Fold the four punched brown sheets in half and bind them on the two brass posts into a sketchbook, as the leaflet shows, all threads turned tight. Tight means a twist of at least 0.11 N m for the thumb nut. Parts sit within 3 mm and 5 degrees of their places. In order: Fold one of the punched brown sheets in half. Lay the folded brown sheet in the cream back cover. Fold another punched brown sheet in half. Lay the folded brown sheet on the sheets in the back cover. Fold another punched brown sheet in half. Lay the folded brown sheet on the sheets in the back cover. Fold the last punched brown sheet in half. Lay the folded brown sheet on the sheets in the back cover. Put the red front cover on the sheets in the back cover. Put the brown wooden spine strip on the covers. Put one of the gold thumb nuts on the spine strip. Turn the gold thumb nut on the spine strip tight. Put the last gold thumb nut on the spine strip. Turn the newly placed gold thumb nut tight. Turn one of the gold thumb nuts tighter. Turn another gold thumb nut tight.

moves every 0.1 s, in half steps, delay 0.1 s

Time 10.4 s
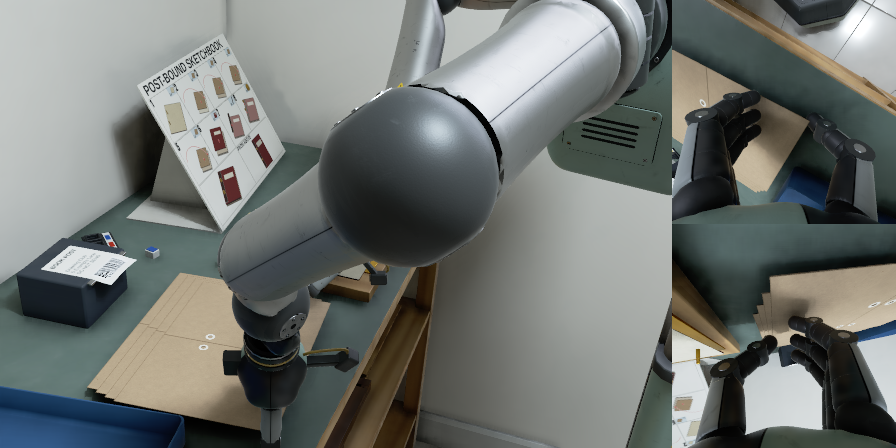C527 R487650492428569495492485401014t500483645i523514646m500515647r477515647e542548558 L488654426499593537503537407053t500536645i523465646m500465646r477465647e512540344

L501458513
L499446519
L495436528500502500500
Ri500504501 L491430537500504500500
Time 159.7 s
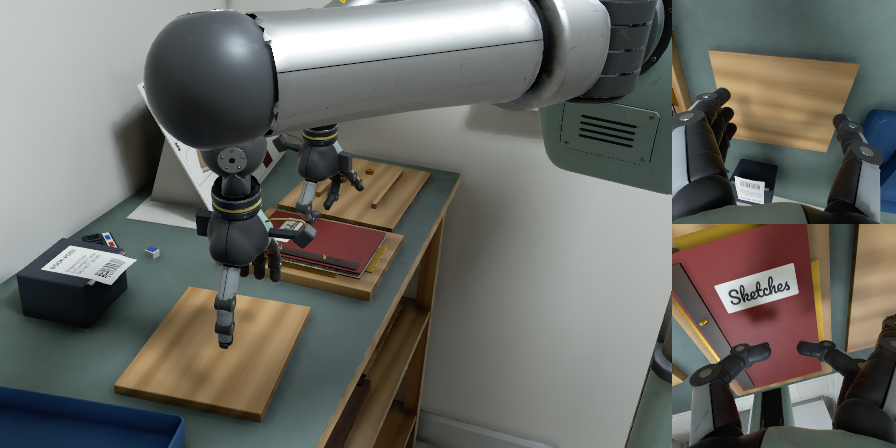C527 R501645547505600509553490584026t500477629i523602629m500521631r477602629e551529574 L476635455503599514478514404118t500569645i523433647m500433647r477433647e482537377

R536500597499526503500
R538502600498528501500
R537504599498528501500
R536504601498528501500
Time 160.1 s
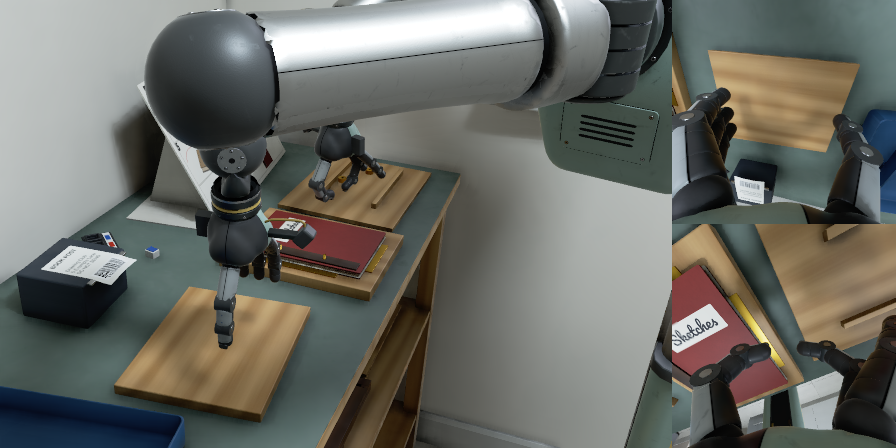C527 R509646569505600506569492571026t500477629i523602629m500521631r477602629e563530586 L476635455503599514478514404118t500569645i523433647m500433647r477433647e482537376

R534504598498526501500e552522540
R536506597498526501500
R539508598500528500500
R537508599500528500500
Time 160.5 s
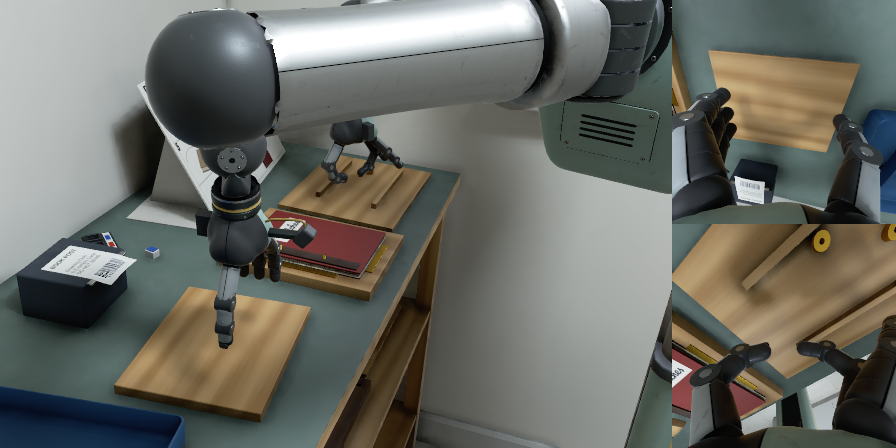C527 R516647591505600504583493556026t500477629i523602629m500521631r477602629e574533594 L476635455503599514478514404118t500569645i523433647m500433647r477433647e482537377

R534510598498524501500
R534510598498518501500
R537510599500510500500e522530511
R533510592e514528504
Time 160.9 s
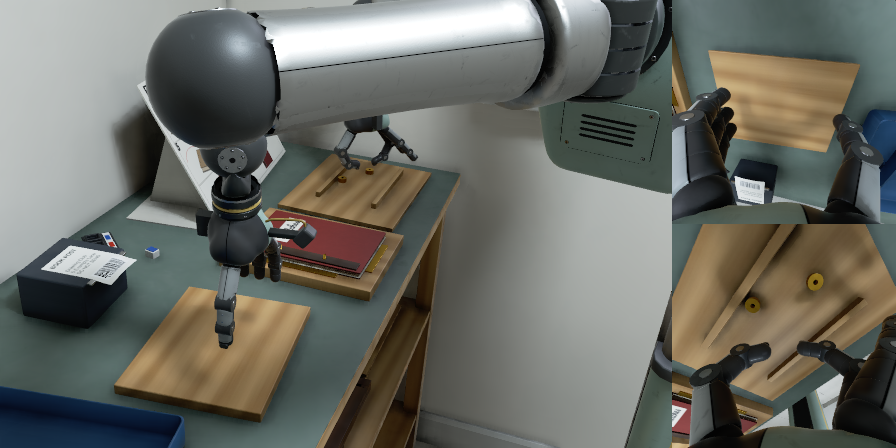C527 R524649613506600502591494542026t500477629i523602629m500521631r477602629e581537598 L476635455503599514478514404118t500569645i523433647m500433647r477433647e482537377

R521506555
R507498517
hold
hold
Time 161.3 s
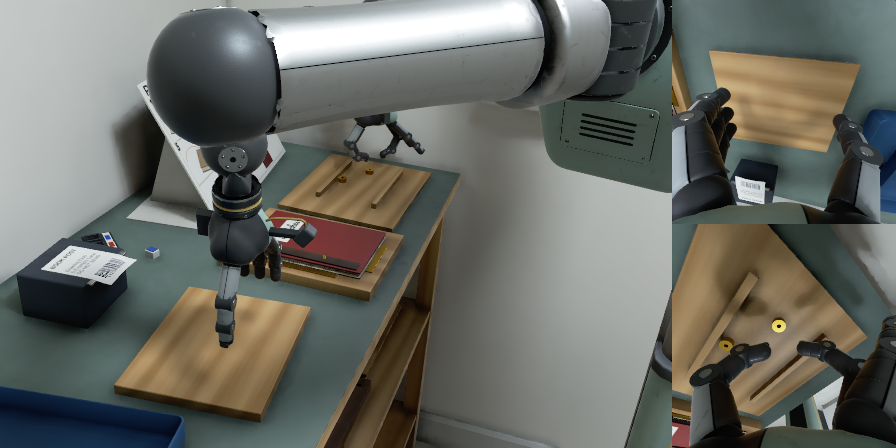C527 R527651623506600502591494541026t500477629i523602629m500521631r477602629e582539598 L476635455503599514478514404118t500569645i523433647m500433647r477433647e482537377

hold
hold
R501500497
hold
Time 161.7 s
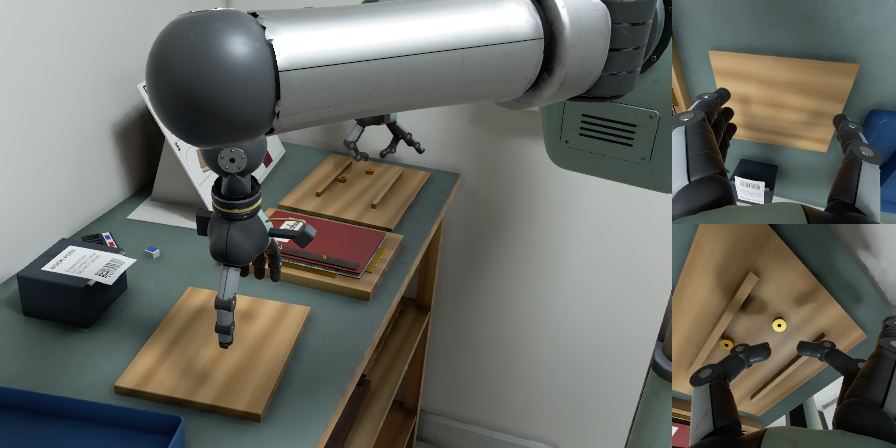C527 R527651623506600502591494541026t500477629i523602629m500521631r477602629e582539598 L476635455503599514478514404118t500569645i523433647m500433647r477433647e482537377

hold
hold
R497522506501502502500
R492544514
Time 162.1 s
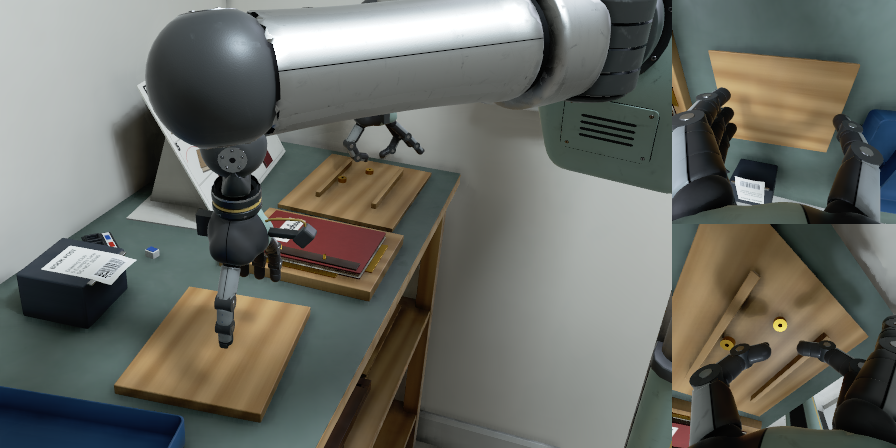C527 R527651623506600502591494541026t500477629i523602629m500521631r477602629e581540598 L476635455503599514478514404118t500569645i523433647m500433647r477433647e482537377

R496540509e478542485
R499522503e489534492
R503514501e492520493
R503512498
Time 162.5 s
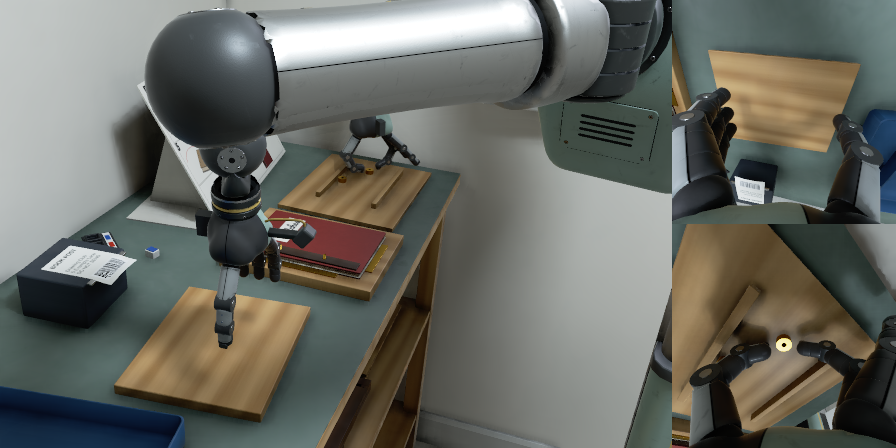C527 R525659625505600502591494541026t500477629i523602629m500521631r477602629e579546596 L476635455503599514478514404118t500569645i523433647m500433647r477433647e482537377

hold
hold
Rt500499501
hold
Rt500500501m500498500
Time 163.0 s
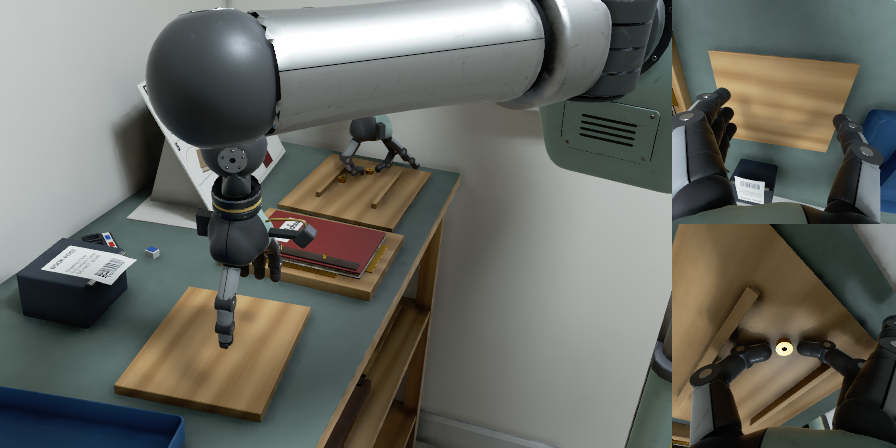C527 R525660625505600503591494541026t500478628i523602629m500521631r477602629e579547596 L476635455503599514478514404118t500569645i523433647m500433647r477433647e482537377

R503498498t500503501m500495500
R504496500t500504501m500495500
R503496501m500495500
R502496499t500503500m500495500
Rt500503500m500495500
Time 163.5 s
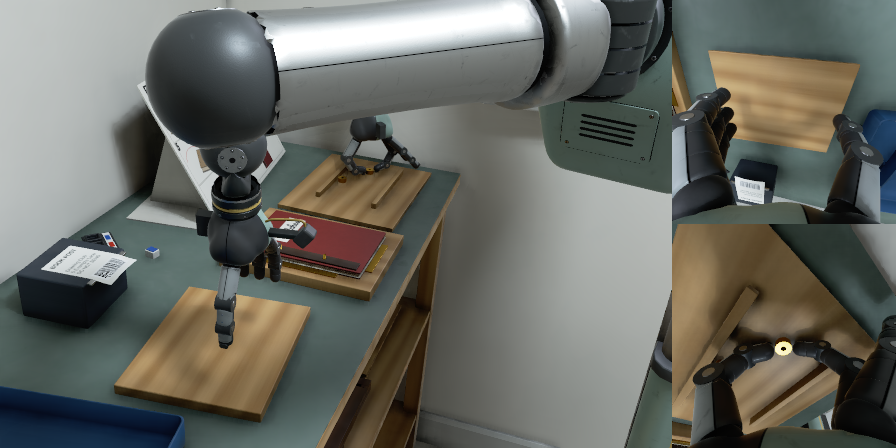C527 R526660625505600503591494541017t500481629i523602629m500516631r477602629e579547596 L476635455503599514478514404118t500569645i523433647m500433647r477433647e482537377

Rt500503500m500495500
Rt500500499m500498499
Rt500501498i500496504m500496497r500496504
Ri500494505r500494505
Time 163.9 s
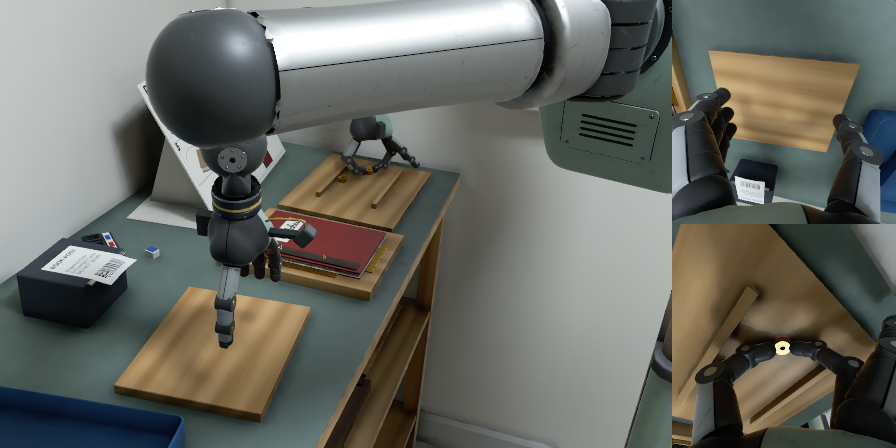C527 R526659625505600503591494541014t500482629i523602629m500513631r477602630e579546596 L476635455503599514478514404118t500569645i523433647m500433647r477433647e482537377

Rt500504499i500494505m500495498r500494505
Ri500494505r500494505
Ri500494505r500494505
R502492499i500494504
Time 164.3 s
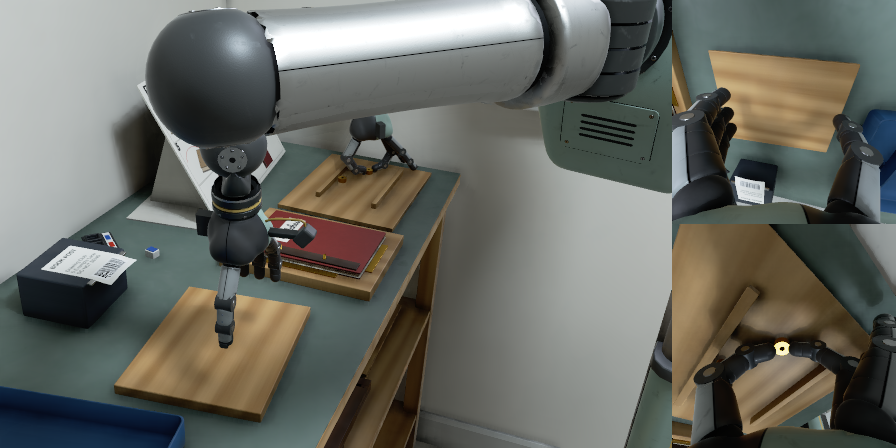C527 R526660625505600503591494541012t500483629i523596635m500513631r477595635e579546596 L476635455503599514478514404118t500569645i523433647m500433647r477433647e482537377

R502484499i500498502r500498501
R502476499
R503468496500498500500i500498501
R498464485500492500500i500498501m500495497r500497502
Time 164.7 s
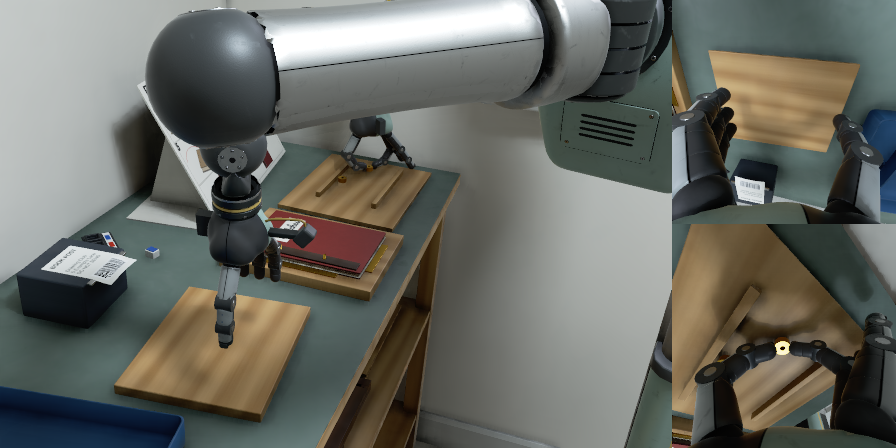C527 R525656625505600503591494541012t500483629i523592638m500513631r477592638e580543597 L476635455503599514478514404118t500569645i523433647m500433647r477433647e482537377

R490468466500482500500i500498501r500495503
R479476438498466501500i500497502
R471482415498452501500
R467484404498446501500i500497502m500495498r500497502
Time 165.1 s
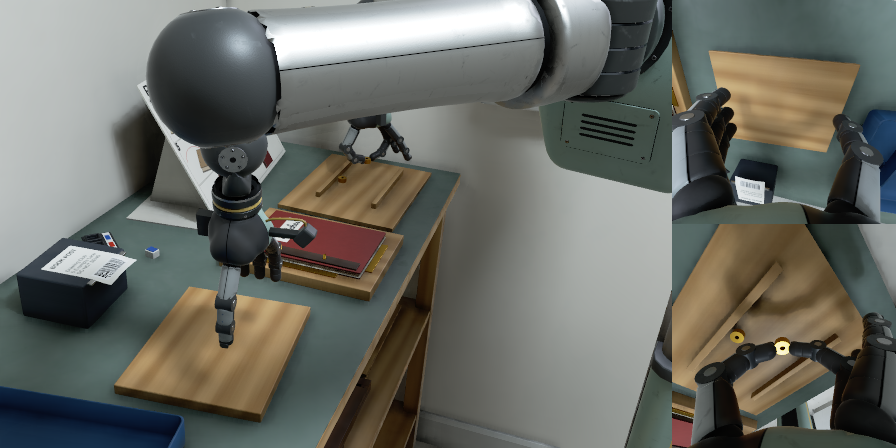C527 R522650615504600503581495558012t500483629i523589640m500513631r477587640e580538597 L476635455503599514478514404118t500569645i523433647m500433647r477433647e482537377

R467486404501446502500
R465488405501446502500
R467490404498446501500
R466490407498446501500
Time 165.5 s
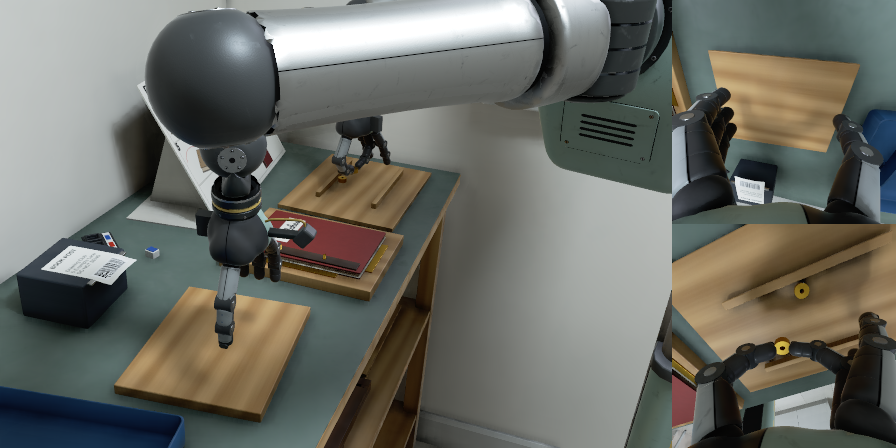C527 R514648594502600505551495586012t500483629i523587641m500513631r477585642e574535594 L476635455503599514478514404118t500569645i523433647m500433647r477433647e482537377

R466492407501446502500
R466494402501446502500
R467496404501448502500
R466498407503448501500
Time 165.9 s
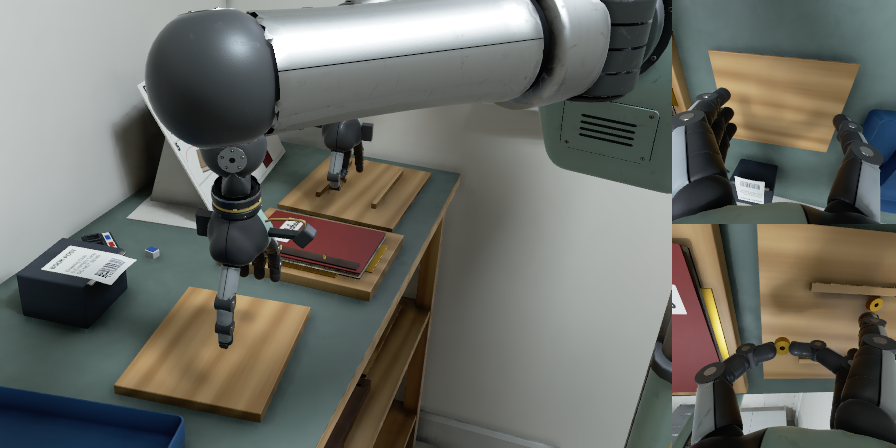C527 R506646573499600506512494599012t500483629i523587641m500513631r477585642e564533587 L476635455503599514478514404118t500569645i523433647m500433647r477433647e482537377

R466498407503448501500
R465500405502448499500
R467502404502450499500
R467504404503456501500e443496431
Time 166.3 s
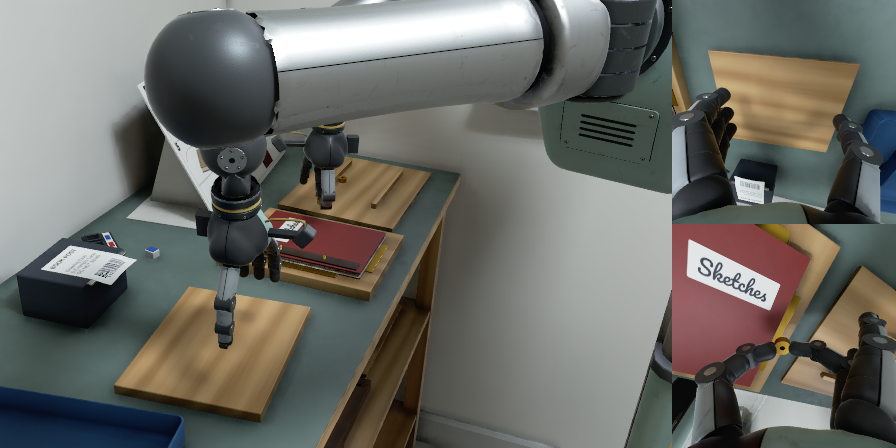C527 R497647552497600507473492596012t500483629i523587641m500513631r477585642e551532575 L476635455503599514478514404118t500569645i523433647m500433647r477433647e482537377

R466504407503464501500e446500425
R467504408503478501500e452512426 Le496498505
R471504415
R482500448 L502494503500500500500
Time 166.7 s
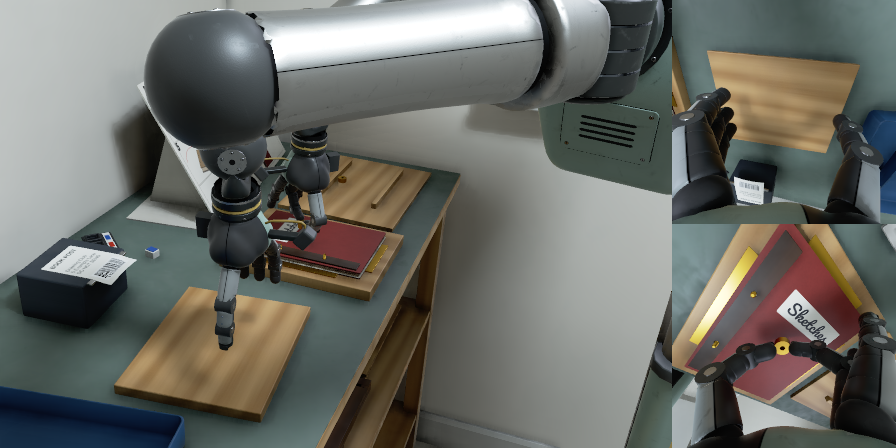C527 R489648531495600509452490587012t500483629i523587641m500513631r477585642e541533559 L475635455503599514478514404118t500569645i523433647m500433647r477433647e482536377

R497502483
hold
R504498503
hold
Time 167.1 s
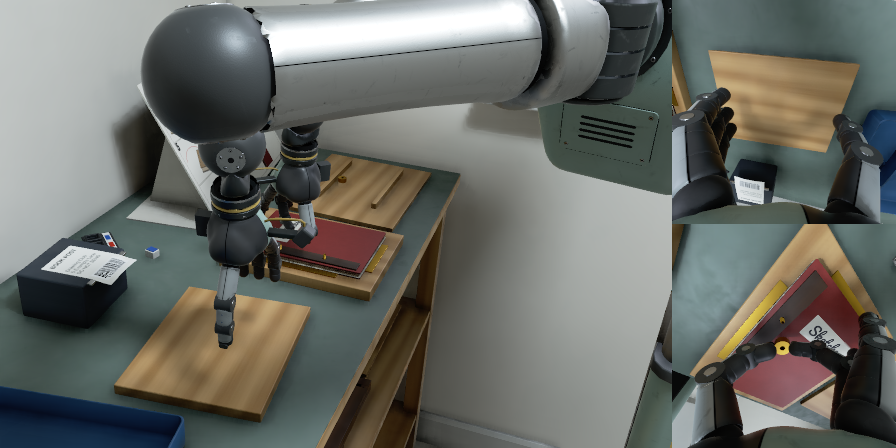C527 R488648527495599509452490587012t500483629i523587641m500513631r477585642e540534557 L476634455503599514478514404118t500569645i523433647m500433647r477433647e481536377

hold
R490502494500492500500
R476506490498484501500
R476508490498484501500
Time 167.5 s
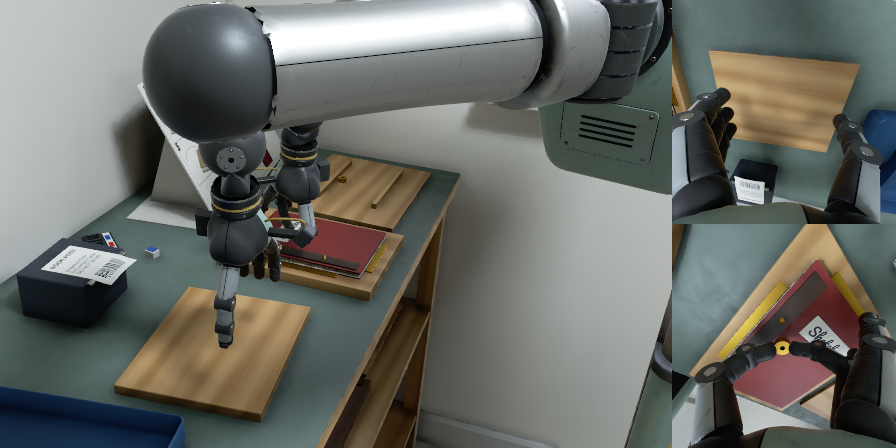C527 R486649526495600508449490585012t500483629i523587641m500513631r477585642e539535555 L476634455503599514478514404118t500569645i523433647m500433647r477433647e481536377

R483508494500488500500
R494508497500494500500
R502506499
R503504501
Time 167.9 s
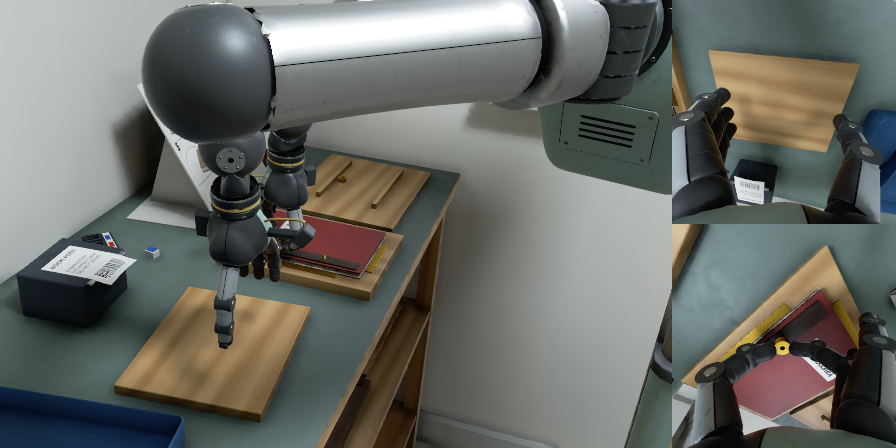C527 R482651524494600507442491581012t500483629i523587641m500513631r477585642e538536552 L476635455503599514478514404118t500569645i523433647m500433647r477433647e481536377

R503506501501500502500
R503508501507500505500
R504506500511500508500
R503502498508500507500
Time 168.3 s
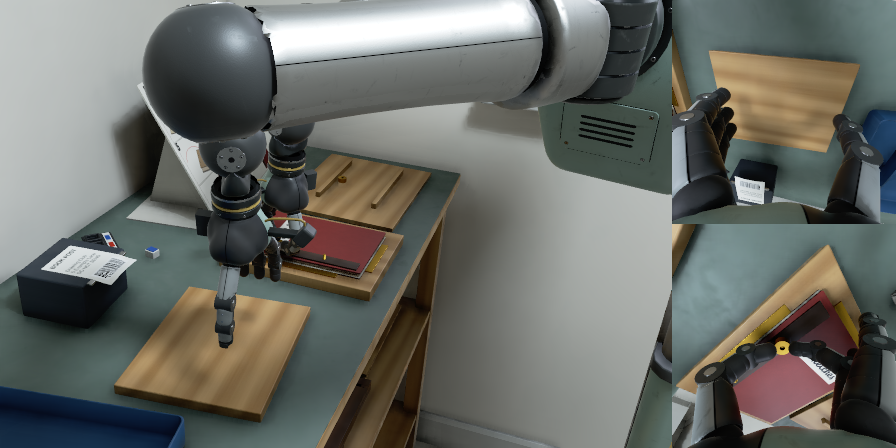C527 R482653524492599511443486581012t500483629i523587641m500513631r477585642e537537551 L476635455503599514478514404118t500569645i523433647m500433647r477433647e481536377

hold
hold
R503500501500526500500
R504500503500556500500
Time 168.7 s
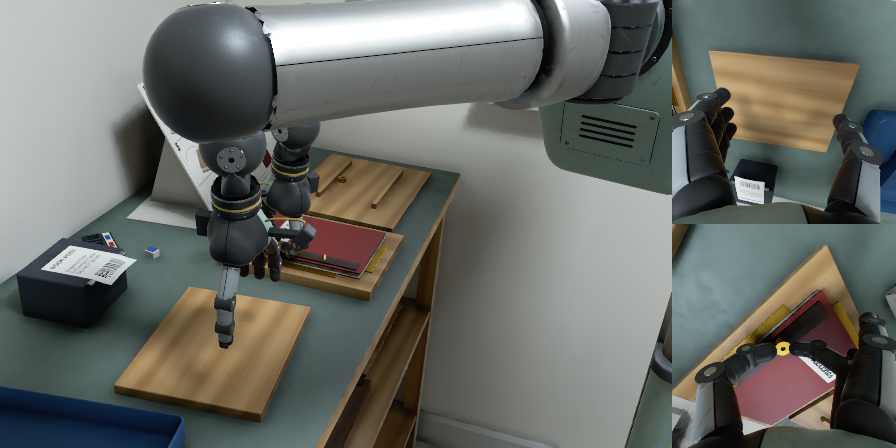C527 R482652524490599513445483582012t500483629i523587641m500513631r477585642e537538550 L476634455503599514478514404118t500569645i523433647m500433647r477433647e481536377

R503500501500584500500
R504500500502604499500
R504500500502614499500
R506500499500614500500
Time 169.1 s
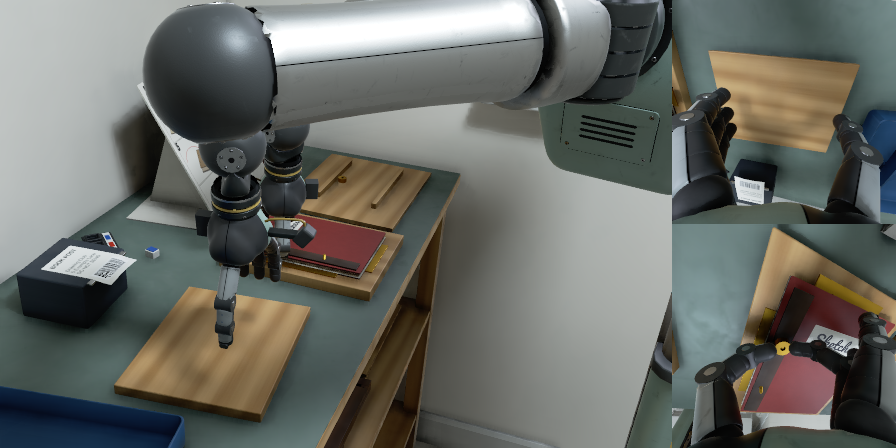C527 R483653524500599517507483598012t500483629i523587641m500513631r477585642e536545545 L476635455503599514478514404118t500569645i523433647m500433647r477433647e481536377

R506500499500616500500e493524467
R506500499502614499500e494512464
R505500497502614499500e496514472
R507500496500614500500e498514488
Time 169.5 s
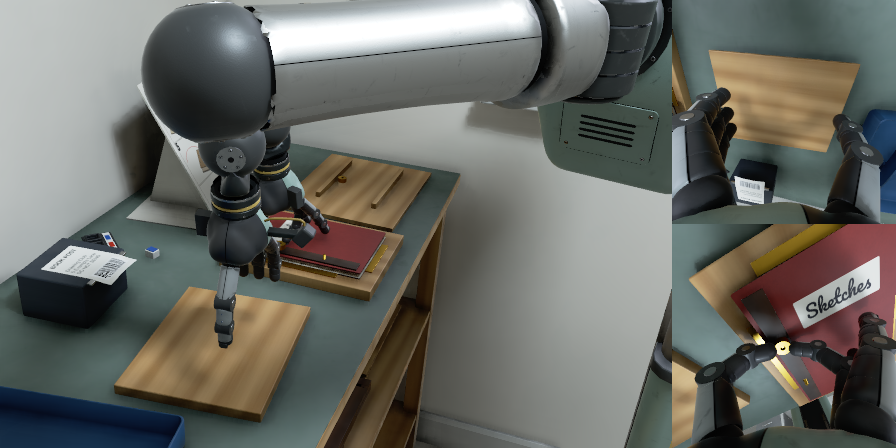C527 R483653524513599510580484558012t500483629i523587641m500513631r477585642e535548540 L476635455503599514478514404118t500569645i523433647m500433647r477433647e481536377

R505500497500614500500e501510502
R505500497500614500500e503508514
R505500497499612498500e505506525
R505500497499612498500
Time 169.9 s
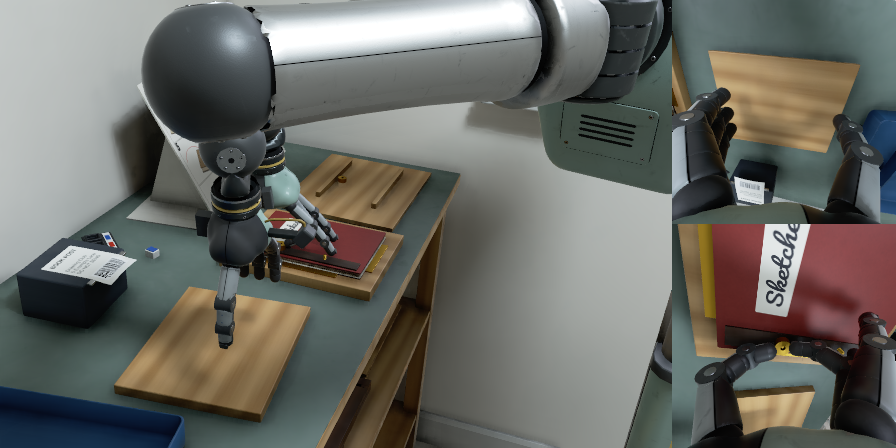C527 R483653524516599497596484477012t500483629i523587641m500513631r477585642e537549545 L476634455503599514478514404118t500569645i523433647m500433647r477433647e481536377

R503500496502612499500
R503500496500610500500
R503500496500612500500
R503500496500614500500
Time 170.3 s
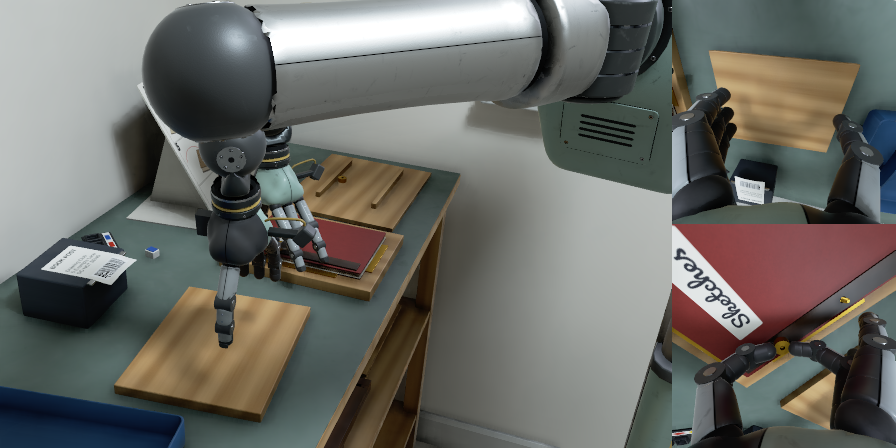C527 R483653523508599486547484413012t500482629i523587641m500512631r477585642e543555557 L476634455503599514478514404118t500569645i523433647m500433647r477433647e481536377

R501500497500614500500
R501500497500612500500e531532535
R501500497498614501500
R499498498498612501500
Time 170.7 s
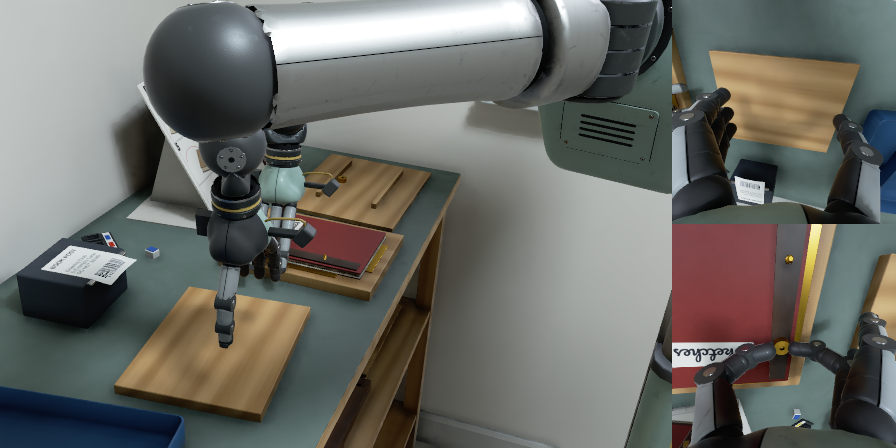C527 R482653523495599485464484408012t500482629i523587641m500512631r477585642e550563566 L476635455503599514478514404118t500569645i523433647m500433647r477433647e482536377

R499500498500612500500
R500500500500612500500
R500498500501612502500
R500500500502612499500
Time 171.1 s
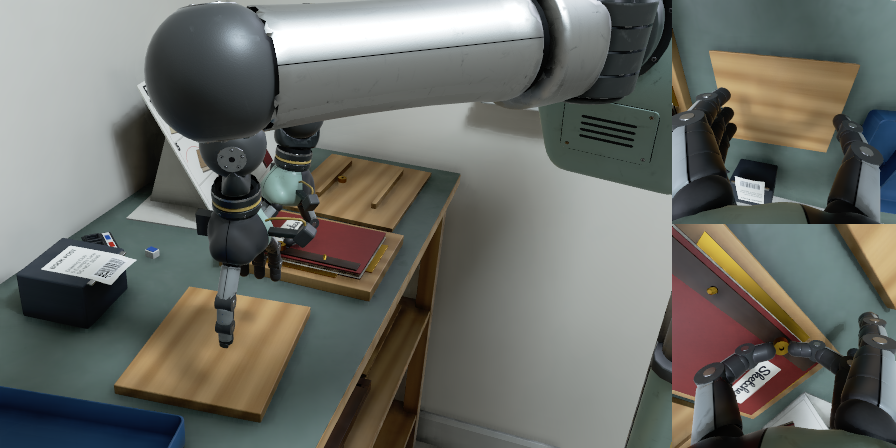C527 R482653524486599492411484458012t500482629i523587641m500512631r477585642e553569566 L476634455503599514478514404118t500569645i523433647m500433647r477433647e482536377

R500500500500612500500e487516468
R500498500501604502500
R500498500501566502500
hold
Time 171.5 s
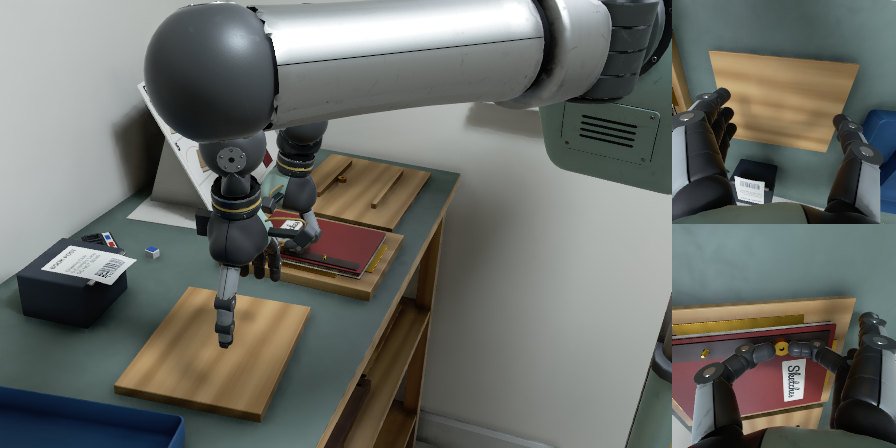C527 R482653524485599506411484542012t500482629i523587641m500512630r477585642e552573560 L476634455503599514478514404118t500569645i523433647m500433647r477433647e481536377

hold
hold
R503500498498498492500t500502499m500498499e484484488
R505500497494494485500t500499500m500499500e475470484
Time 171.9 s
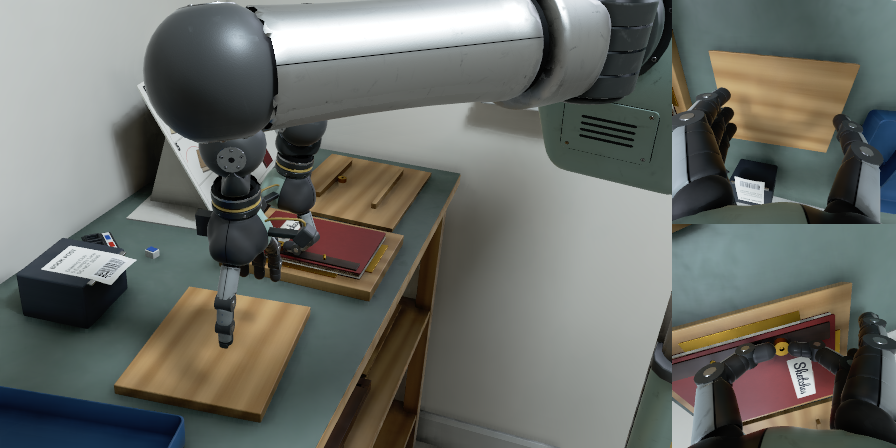C527 R482653524486599506413484546012t500482629i523587641m500512631r477585642e551572560 L476634455503599514478514404118t500569645i523433647m500433647r477433647e481536377

R504498495496492489500m500500499
R505498497498486497500m500500499e488478500
R505498497500448500500t500498500e488452516 L504498500
R504498500500410500500t500498500m500501500e487442518
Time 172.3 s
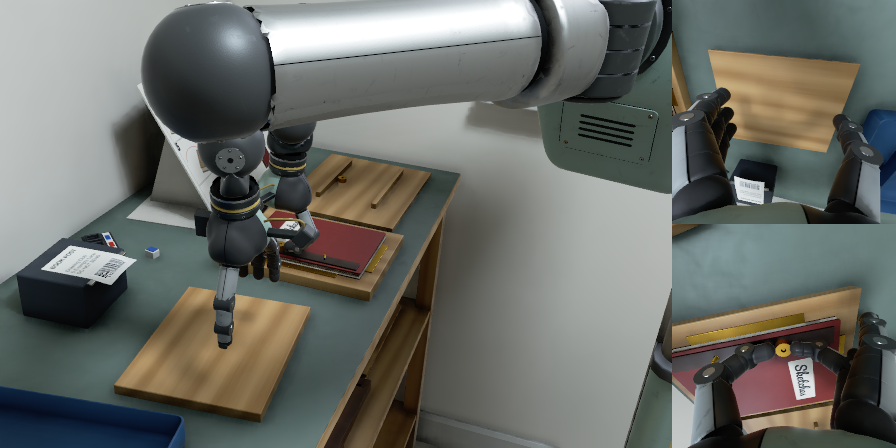C527 R482653524492600503409492541015t500481629i523587641m500514631r477585642e548568559 L475635455503599514478514404118t500569645i523433647m500433647r477433647e481536377

R505498502500394500500t500495500i500501499m500504500r500501499
R504498500498388501500t500497500i500508494m500506500r500509494
R503498501498388501500t500499500i500512492r500512492
R501498502498388501500i500512491m500502500r500513491e489470497
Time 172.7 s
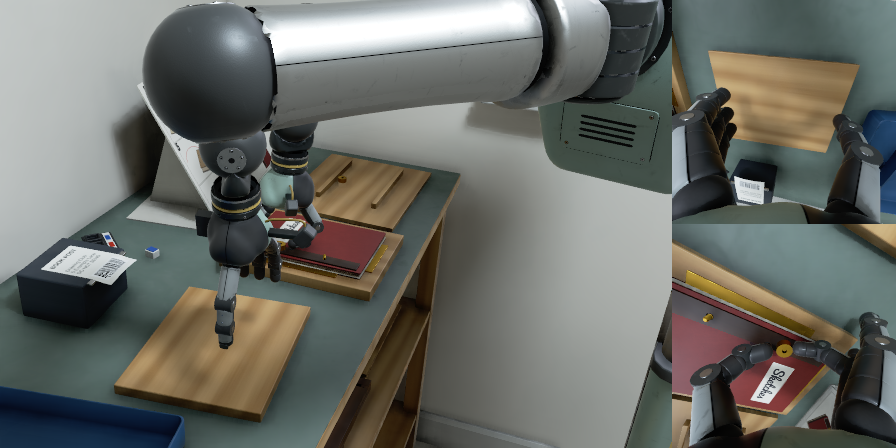C527 R483653523492600496410492458023t500478629i523591638m500519631r477589639e547557563 L476635455503599514478514404118t500569645i523433647m500433647r477433647e481536377

R503498501498390501500i500508494r500509493
R503498501498390501500i500504497m500499500r500506495
R503498501497390502500
R503496501494390501500i500503497r500502498e482468476
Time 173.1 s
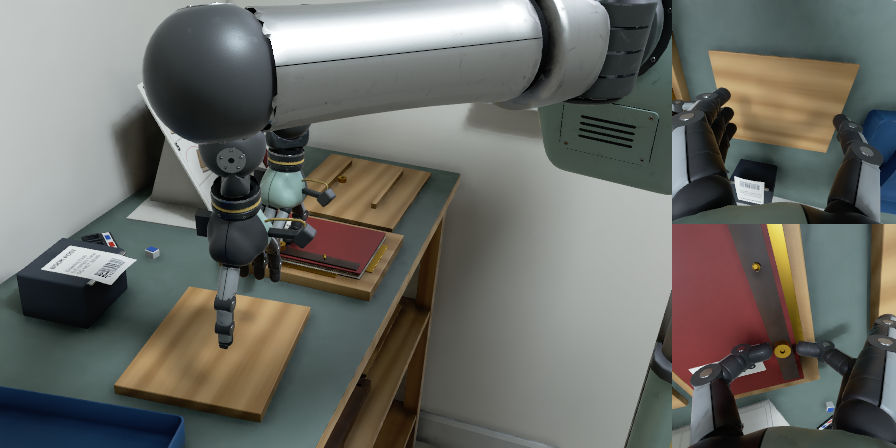C527 R483653523498600491471491405024t500478629i523600632m500520631r477601631e544551561 L476635455503599514478514404118t500569645i523433647m500433647r477433647e482536377

R504496500491390500500i500503497
R503496501490390499500r500501499
R504498500492388498500i500504496
R503498501495390498500e469474432
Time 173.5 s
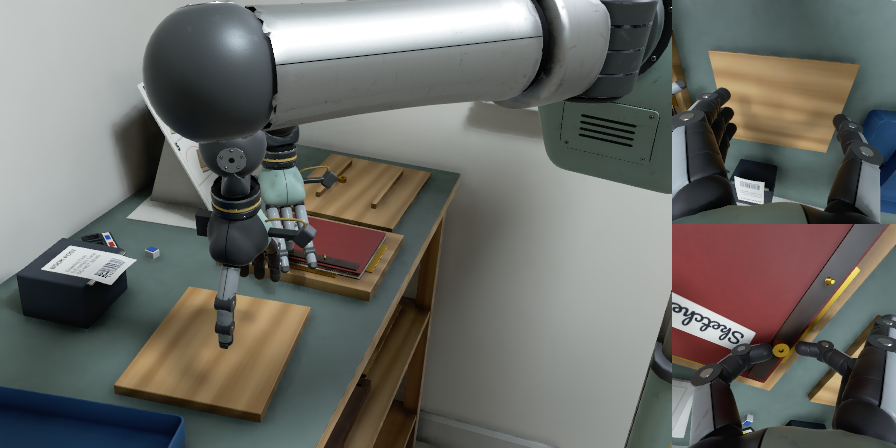C527 R483653523508599487551485416023t500478629i523600632m500519631r477602629e539545553 L476635455503599514478514404118t500569645i523433647m500433647r477433647e481536377

R503498501497390499500e474486432
R503498501500388500500e482508439
R505498502500392500500e490516453
R505498502498390501500e492506465
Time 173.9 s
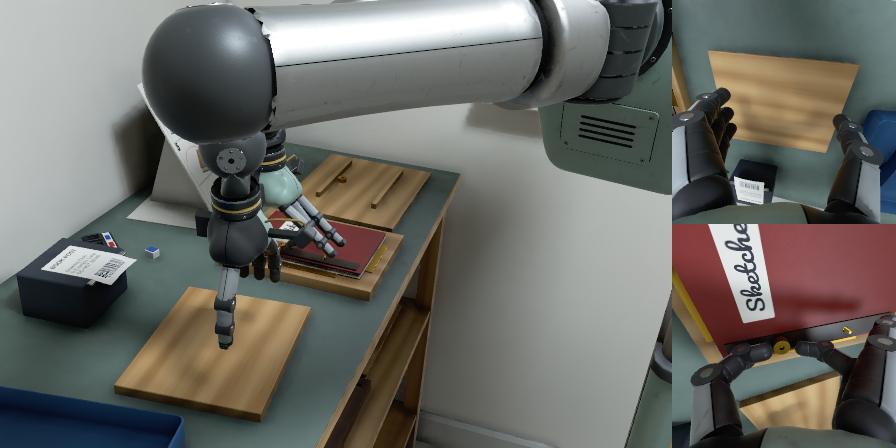C527 R483653523516599497597484482023t500479629i523600632m500519631r477603629e535544541 L476635455503599514478514404118t500569645i523433647m500433647r477433647e481536377

R505500502498388505500e496498489
R504500500496388509500e503496514
R503500501493388508500e507496526
R504500503492390507500e508490527
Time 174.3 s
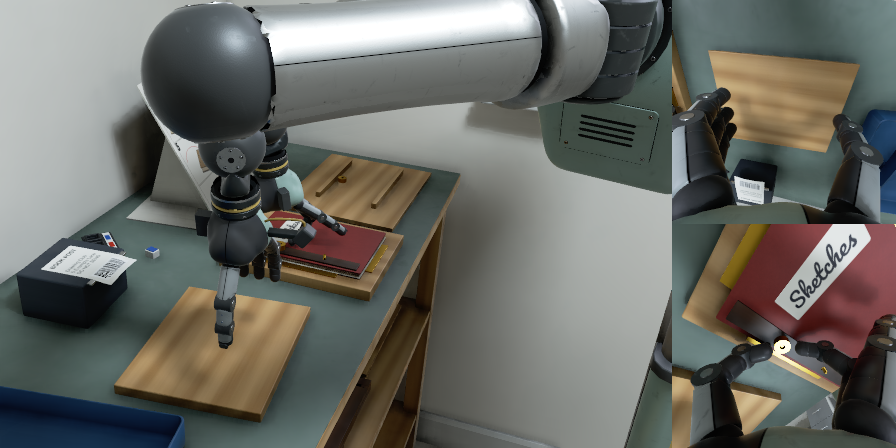C527 R483653523511599507584487552023t500479629i523600632m500519631r477603629e535543542 L476635455503599514478514404118t500569645i523433647m500433647r477433647e481536377

R504498503494392506500e504486523
R503498501497390502500
R503500501498390501500e502486508
R503498501498396501500
